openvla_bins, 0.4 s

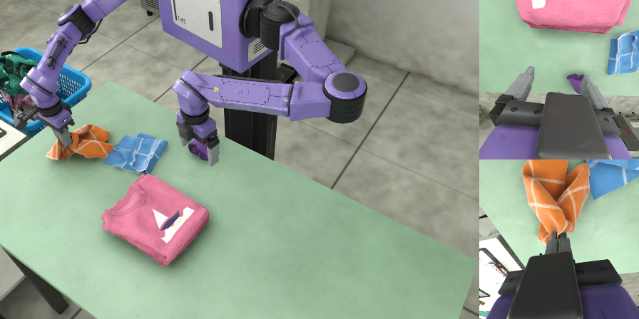R -511 -57 1297, 0 65 76, 82 44 -37, 6. L -106 -25 1168, 1 65 76, -73 -51 44, 94. Base. Camera 1835, 0 -65 -76

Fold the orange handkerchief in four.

144 155 137 128 128 128 3 128 128 128 128 128 128 255 128 128 128
